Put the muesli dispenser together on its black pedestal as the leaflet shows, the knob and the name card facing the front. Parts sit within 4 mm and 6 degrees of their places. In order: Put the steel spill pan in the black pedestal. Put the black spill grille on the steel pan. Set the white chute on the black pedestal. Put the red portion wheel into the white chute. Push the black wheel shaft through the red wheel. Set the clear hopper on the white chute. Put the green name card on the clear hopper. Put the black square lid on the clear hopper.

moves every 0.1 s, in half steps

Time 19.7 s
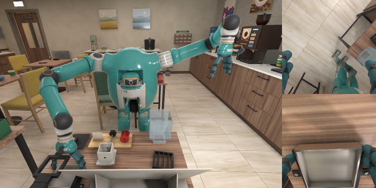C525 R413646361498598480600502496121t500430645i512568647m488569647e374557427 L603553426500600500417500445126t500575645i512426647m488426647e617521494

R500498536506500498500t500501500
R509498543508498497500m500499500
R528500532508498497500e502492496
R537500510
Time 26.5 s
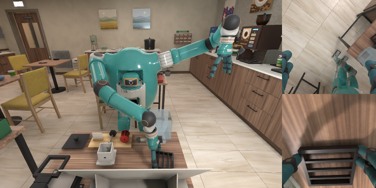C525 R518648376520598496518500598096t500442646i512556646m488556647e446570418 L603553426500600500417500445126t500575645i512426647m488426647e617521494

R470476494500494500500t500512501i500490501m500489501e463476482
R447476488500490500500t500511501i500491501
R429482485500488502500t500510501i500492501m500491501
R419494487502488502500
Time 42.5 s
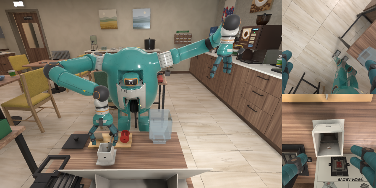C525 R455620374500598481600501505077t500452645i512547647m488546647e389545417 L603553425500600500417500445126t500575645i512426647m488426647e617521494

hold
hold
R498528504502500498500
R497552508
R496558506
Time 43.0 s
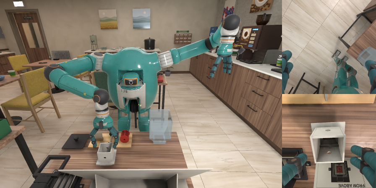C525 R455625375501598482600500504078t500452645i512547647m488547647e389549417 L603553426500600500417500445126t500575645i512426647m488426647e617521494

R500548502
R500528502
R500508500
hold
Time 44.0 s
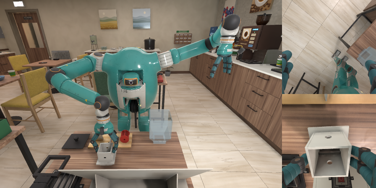C525 R455632376501598481600499504064t500459645i512541647m488540647e389553417 L603553426500600500417500445126t500575645i512426647m488426647e617521494

Rt500527493i500479496m500479496
Rt500532490i500474494m500474494
Rt500529492i500477495m500477495
Rt500526494i500478496m500478496
Rt500523495i500480497m500480497
Rt500521496i500482497m500482497
Rt500520496i500483497m500483497
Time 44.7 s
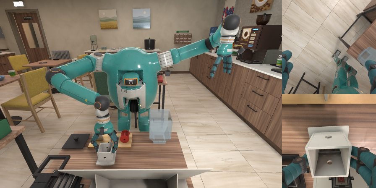C525 R455632375501598481600499504059t500462645i512538646m488538647e389553417 L603553426500600500417500445126t500575645i512426647m488426647e617521494

R500496500t500518497i500484498m500484498
R494476494i500485498m500485498
R487450485e488466503
R480432473500500498500e486456505
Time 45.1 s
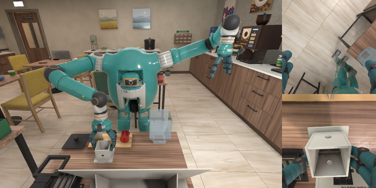C525 R453625373502598481600499505059t500462645i512538646m488538647e388549418 L603553426500600500417500445126t500575645i512426647m488426647e617521494

R474426466
R467422460500502500500
R463426460500504500500
R461428459500504500500
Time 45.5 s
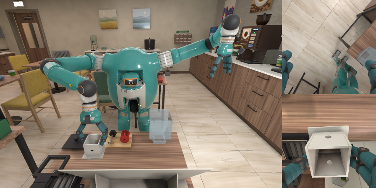C525 R445608364502598481600499503059t500462645i512538646m488538647e385541419 L603553426500600500417500445126t500575645i512426647m488426647e617521494

R457430457500504500500
R449436457
R443442458500502500500
R433454458500504500500
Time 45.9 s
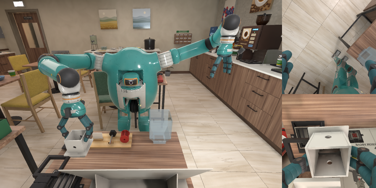C525 R434594355502598481600499501059t500462645i512538646m488538647e383536421 L603553426500600500417500445126t500575645i512426647m488426647e617521494

R427466461498504500500e487484509
R421486461e487492509
R423504463500504500500
R434522470
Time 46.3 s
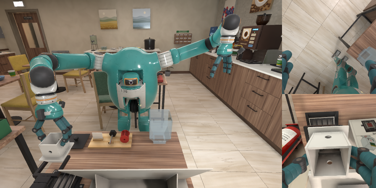C525 R417593346501598481600498498059t500462645i512538646m488538647e380535423 L603553426500600500417500445126t500575645i512426647m488426647e617521494

R450528477498502502500
R473518488
R492504497
hold
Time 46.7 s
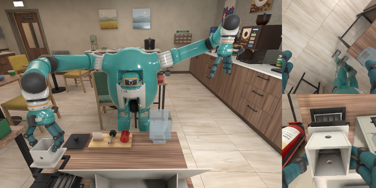C525 R412596344500598480600499498059t500462645i512538646m488538647e379537423 L603553426500600500417500445126t500575645i512426647m488426647e617521494

hold
R502516500
R502530498
R502534498
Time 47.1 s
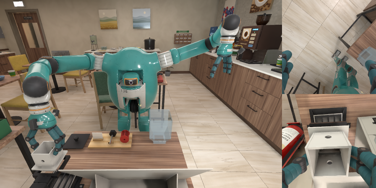C525 R412600344500598480600499498059t500462645i512538646m488538647e379539423 L603553425500600500417500445126t500575645i512426647m488426647e617521494

R500530500
R500526500
R500518500t500514498i500489499m500489499
R500508500t500505500i500496500m500496500
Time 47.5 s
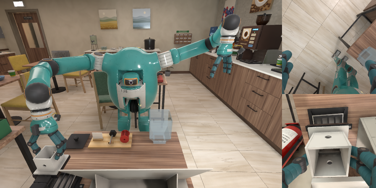C525 R412605344500598480600499498060t500461645i512538647m488538647e380542423 L603553426500600500417500445126t500575645i512426647m488426647e617521494

Rt500499500i500501500m500501500
Rt500498500i500502500m500502500
Rt500497500i500503500m500503500
Rt500496500i500504500m500504500
Rt500493500i500506500m500506500
Rt500495500
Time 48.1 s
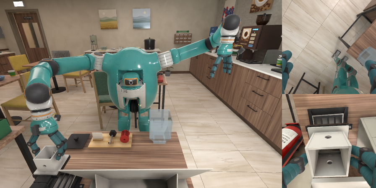C525 R412605344500598480600499498070t500456646i512543647m488543647e379542423 L603553426500600500417500445126t500575645i512426647m488426647e617521494

Ri500503500
hold
hold
hold
R500472500502498502500t500508500i500492500m500492500
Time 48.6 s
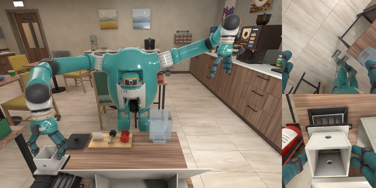C525 R412605344500598480600500498075t500453646i512546647m488546647e379542423 L603553426500600500417500445126t500575645i512426647m488426647e617521494

R502446502t500512500i500488500m500489500
R509432513t500512500i500488500m500489500e495460508
R516436531t500512500i500488500m500488500e483458515
R532456554t500512500i500488500m500488500e473468522
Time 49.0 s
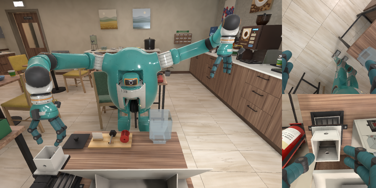C525 R415591349499598480600500498048t500467646i512532647m488533647e378534424 L603553426500600500417500445126t500575645i512426647m488426647e617522494

R545488573t500512500i500488500m500487500e470484524
R553510579502498498500t500512500i500487500m500487500e475492522
R557528574i500491500
R563536568t500509497i500493498m500493498
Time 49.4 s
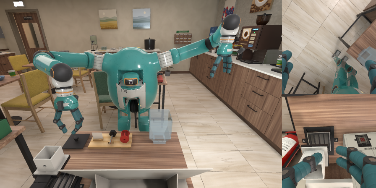C525 R427594366500598481600500499022t500480646i512519647m488520647e373532429 L603553426500600500417500445126t500575645i512426647m488426647e617521494

R566542564t500503500i500497500m500496500
R568542560t500507498i500494498m500493498
R570542557502498498500t500515494i500487496m500487496
R570542557t500501500i500498500m500498500
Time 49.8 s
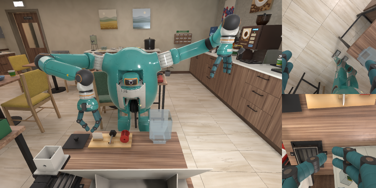C525 R442603379501598482600499500002t500491642i512511644m488510644e375536426 L603553426500600500417500445126t500575645i512426647m488426647e617521494

R570542559t500508497i500494498m500493498
R570542559502500498500t500492504i500506502m500506502e534516476
R568544560t500494503i500504502e538518475
R566544562m500505502e542524475
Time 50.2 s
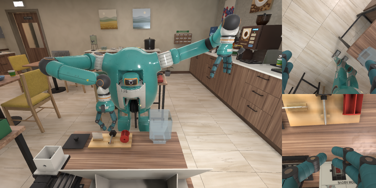C525 R457613393502598483600498500010t500486645i512514646m488514646e383540421 L603553426500600500417500445126t500575645i512426647m488426647e617521494

R562546564500498498500e544530475
R560546564
R558546562
R552544555
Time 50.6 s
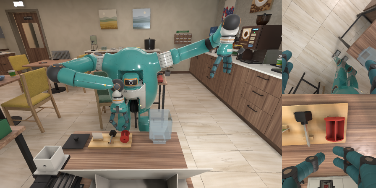C525 R470623407503598483600497501013t500484646i512515647m488515647e394547415 L603553426500600500417500445126t500575645i512426647m488426647e617522494

R539538543
R520522525
hold
R500500500
hold
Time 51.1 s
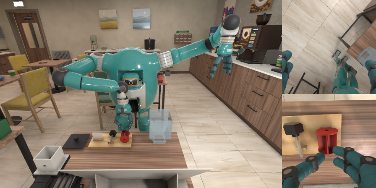C525 R474627411503598483600497501013t500484646i512515647m488515647e400552413 L603553426500600500417500445126t500575645i512426647m488426647e617522494

R500504500
R498520504502500498500
R496536506502502496500
R496542504
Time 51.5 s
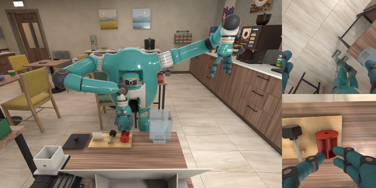C525 R474631412505599484600495500013t500484646i512515647m488515647e399555414 L603553426500600500417500445126t500575645i512426647m488426647e617522494

R498538502500500500500
R500522500
hold
hold
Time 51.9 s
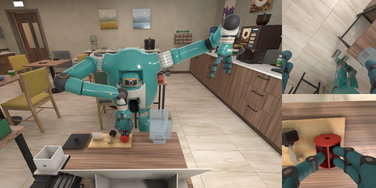C525 R474637412505599484600495500013t500484646i512515647m488515647e399558414 L603553426500600500417500445126t500575645i512426647m488426647e617522494

Rt500504500i500496500m500496500
Rt500505500i500495500m500495500
R500500500t500505500i500495500m500495500
Rt500505500i500495500m500495500
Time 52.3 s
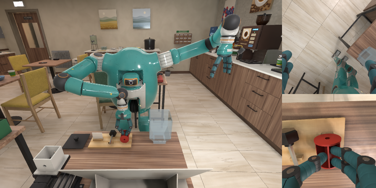C525 R474637412505599484600495500004t500489646i512510647m488510647e399558414 L603553426500600500417500445126t500575645i512426647m488426647e617522494

Rt500505500i500495500m500495500
Rt500505500i500495500m500495500
Rt500505497i500496498m500496498
Rt500516491i500488494m500488494
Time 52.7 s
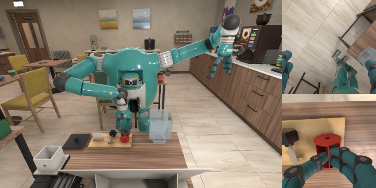C525 R474636412505599484600495500000t500491646i512508647m488508647e399558414 L603553426500600500417500445126t500575645i512426647m488426647e617522494

Rt500525484i500480489m500480489
Rt500528482i500478488m500478488
Ri500478488
hold
Rm500478488
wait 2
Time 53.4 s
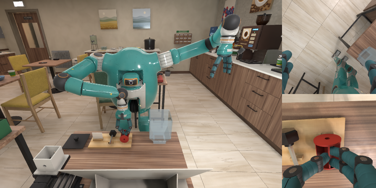C525 R474637412505599484600495500000t500493644i512507646m488507646e399558414 L603553426500600500417500445126t500575645i512426647m488426647e617522494

R494478494
R487454483
R472444464
R456444449
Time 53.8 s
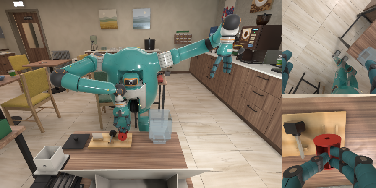C525 R470629408505599483600495500000t500493644i512507646m488507646e395553415 L603553426500600500417500445126t500575645i512426647m488426647e617522494

R448444441e449450519
R446446440e451452521
R446446438500500498500e455460523
R446448438
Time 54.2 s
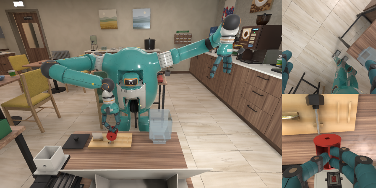C525 R458616395505598483600495500000t500493644i512507646m488507646e384543420 L603553426500600500417500445126t500575645i512426647m488426647e617522494

R446448438
R448446437500502498500
R448444439
R446444442
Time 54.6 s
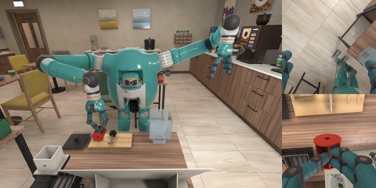C525 R447604381507598483600493499000t500493644i512507646m488507646e377537425 L603553426500600500417500445126t500575645i512426647m488426647e617522494

R446446442500500500500
R448444439500500498500
R446446440
R444448440
